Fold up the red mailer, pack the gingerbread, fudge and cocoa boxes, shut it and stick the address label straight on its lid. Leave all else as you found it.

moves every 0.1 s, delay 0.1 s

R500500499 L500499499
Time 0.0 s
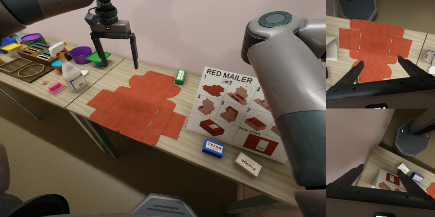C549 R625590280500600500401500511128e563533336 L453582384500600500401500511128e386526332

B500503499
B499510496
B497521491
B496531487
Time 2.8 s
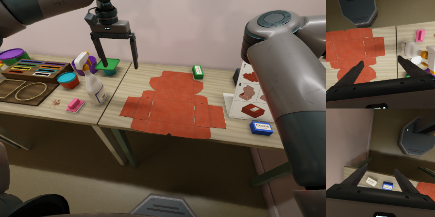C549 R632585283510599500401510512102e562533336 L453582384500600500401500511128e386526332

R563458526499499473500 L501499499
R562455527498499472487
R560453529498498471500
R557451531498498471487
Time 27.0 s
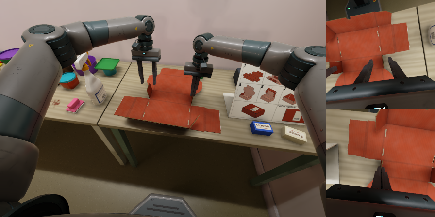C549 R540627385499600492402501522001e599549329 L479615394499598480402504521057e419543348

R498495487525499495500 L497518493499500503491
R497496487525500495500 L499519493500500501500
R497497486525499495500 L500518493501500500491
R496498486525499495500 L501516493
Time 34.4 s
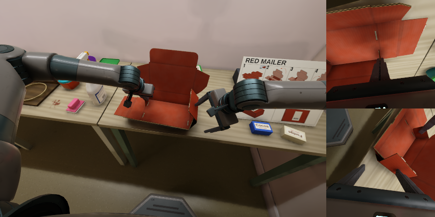C549 R542622343480590539476457587116e638554302 L476629381511586550402500521002e387552337

R473502501503521504503 L498520493514500497500
R473503502502520504500e461513532 L498520494510501498500
R474502504501519504495 L499521495510501498500
R474502508499516503500 L499520496
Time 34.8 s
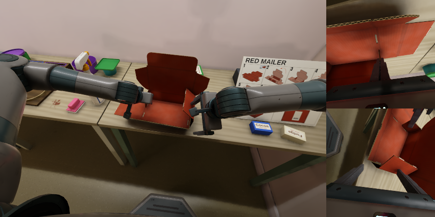C549 R534623344486588546499453588126e627559313 L476631380513577563402500520002e385558336

R476501512497513501471 L499519498504501499500
R479500517494508498500
R482501519491504496484
R481504518488501495500
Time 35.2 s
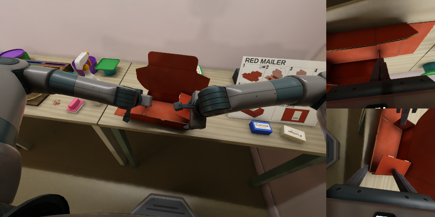C549 R527623346492588547514454588092e616561322 L476631380515573566402500522002e384560336

R479508513486501495500
R482512508487501496500
R487514504490500497500
R493511502493499499500
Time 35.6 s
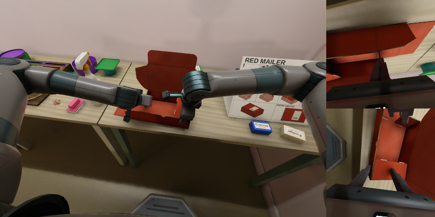C549 R522625351500594534515467593077e606558328 L476631381513573567402500519002e385560336

R496508501496498501497 L501519498
R499505501498498501497
R499504501
R499504501
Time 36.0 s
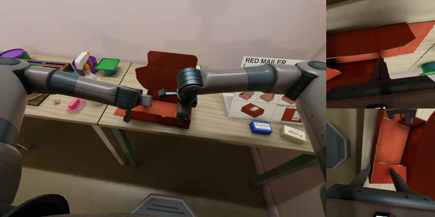C549 R520626351502596528515472595074e603559329 L476630380514573567402500520002e385560336

hold
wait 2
R503507496497492499516
R506510491494485497525
R510512487492479495500
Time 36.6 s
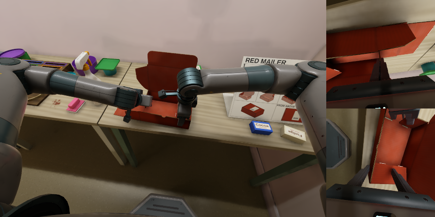C549 R520627351502596528513472595083e603559329 L476630380514573567402500520002e385560336

R512510487492477495503
R513511488493475494500e511494495
R513510490493475493500
R513510492494474493500
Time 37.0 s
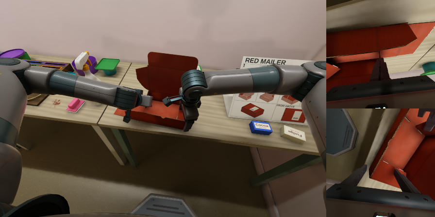C549 R524630347502597522488478597103e606558327 L476630380515573567402500521002e384560336

R513510495495474493493
R513509498496474494500
R513508500497475494491
R511507502498475495500
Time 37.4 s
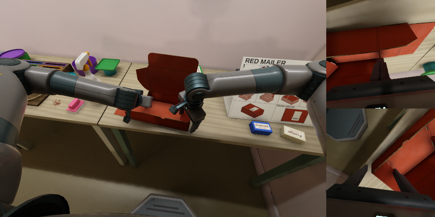C549 R528633345504598519459484590096e609557326 L477631380515573567402500522002e385560336

R509507504499475495484
R505506506499474495500
R503504507499474494484
R501502509499474494500
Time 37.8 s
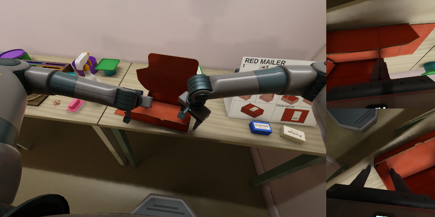C549 R530635347503598520432488572059e611556325 L477631379516573567403501523002e384560336

R500502508499475494486
R500501509500475494500
R502501508499475494489
R503500508499475495500
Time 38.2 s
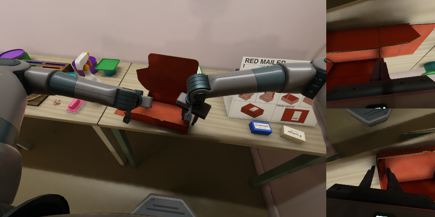C549 R530636349504598520413493550032e610554325 L477631379516573567403501523002e384560336

R504499507499475495488e503490499
R504499507499478495500e500489500
R505499505499481495489
R503500503499490497500
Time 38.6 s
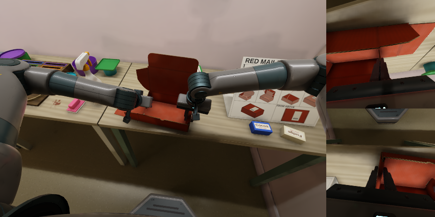C549 R532636351504598520403499524012e610551325 L477631379516573567403501523002e384560335

R500499500500497500500
R499500499500501501500 L496517501
R499500499500501501497 L496514501500499501526
L496508501
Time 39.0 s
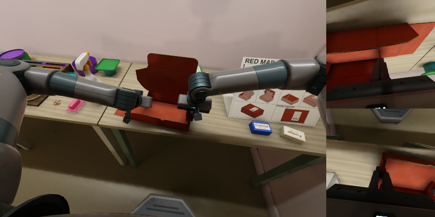C549 R532636352505598521402500520011e610550325 L477631379516573567402501522002e384561335

L499494503
L500480499
L500476495
R500499499500500500496 L501464491499500500500
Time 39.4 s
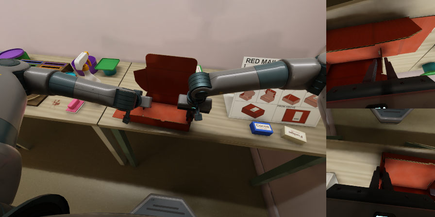C549 R532635351504598521402500521008e611550324 L476631378515573567402500521028e384560334

L505450488497501499496
L518446486492503497500
L533454484486505494488
L544473486482507492500
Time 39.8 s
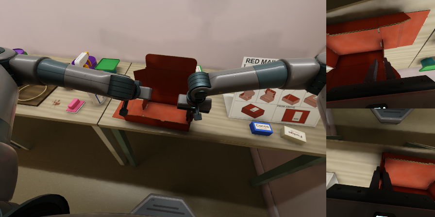C549 R532636351505598520402501521008e610550324 L479616375518576563403504523016e384552334

L536488490486506494500
Le510493505
hold
R500499498
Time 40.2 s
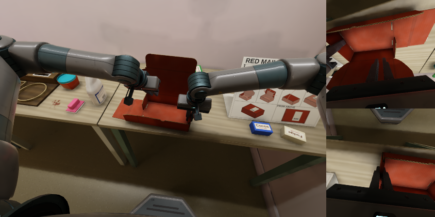C549 R532636351505598520402501521008e610550324 L489611372525583550405513527016e388545337

hold
hold
R500499499500500500500 L520501496493502496484
L540503493486504492500
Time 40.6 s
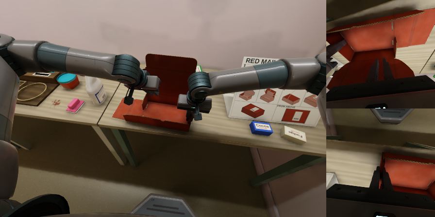C549 R532635351505598520402501521008e610549324 L490611372526583549405513528016e388544337

L556504491481506489500
L561504490479506488500
L562504489479506488500
L562504489479506487500
